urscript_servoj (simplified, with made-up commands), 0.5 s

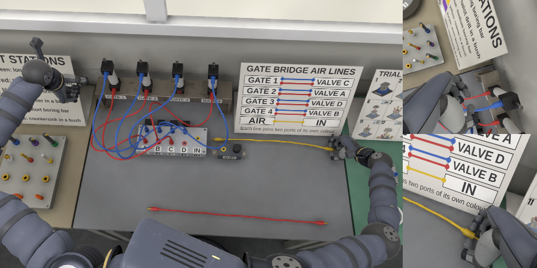R joints 40 62 -57 49 128 -44 -38, 553 -523 4, -1 41 -91, 100 1 0, 8, tips 17 31 107, 18 64 108, 6 43 74, -10 40 66, -21 39 60. L joints 105 60 -102 81 -85 73 -50, 635 366 277, 43 -63 -65, 6 -70 71, 6, tips 17 -32 107, 18 -63 108, 6 -43 74, -10 -40 66, -21 -39 60. Torso joints 742. Base. Camera 82 -48 1191, 40 2 -92, 5 -100 0
right: servoj([0.7066, 1.0869, -1.0016, 0.8532, 2.2341, -0.7762, -0.6599])
right: rq_move(235)
right: set_thumb([0.017, 0.031, 0.107])
right: set_index([0.018, 0.064, 0.108])
right: set_middle([0.006, 0.043, 0.074])
right: set_ring([-0.010, 0.040, 0.066])
right: set_little([-0.021, 0.039, 0.060])
left: servoj([1.8267, 1.0413, -1.7882, 1.4125, -1.4801, 1.2782, -0.8661])
left: rq_move(239)
left: set_thumb([0.017, -0.032, 0.107])
left: set_index([0.018, -0.063, 0.108])
left: set_middle([0.006, -0.043, 0.074])
left: set_ring([-0.010, -0.040, 0.066])
left: set_little([-0.021, -0.039, 0.060])
set_torso([0.742])
set_base([0.000, 0.000, 0.0000])

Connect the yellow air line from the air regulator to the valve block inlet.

right: servoj([0.7248, 1.0344, -0.9946, 0.7714, 2.2280, -0.8009, -0.6942])
right: set_index([0.017, 0.063, 0.108])
right: set_middle([0.006, 0.043, 0.075])
left: servoj([1.8253, 1.0375, -1.7885, 1.4080, -1.4796, 1.2780, -0.8668])
left: rq_move(240)
left: set_thumb([0.017, -0.032, 0.106])
left: set_index([0.018, -0.062, 0.107])
left: set_middle([0.006, -0.044, 0.074])
